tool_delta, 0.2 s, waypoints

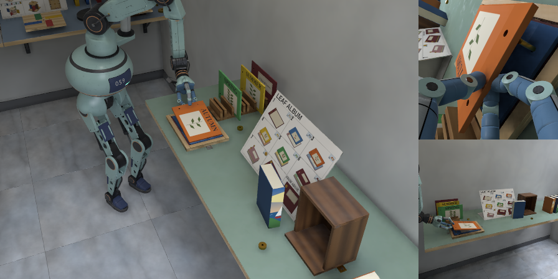R -92 1135 1742, 23 38 -90, -11 92 36, 1, tips 0 -11 145, 6 6 144, -4 6 145. Base. Camera 1198, 0 61 79, 100 0 0

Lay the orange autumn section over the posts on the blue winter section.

R499502501498500500536t500529480i469480469m532478466 B500500500
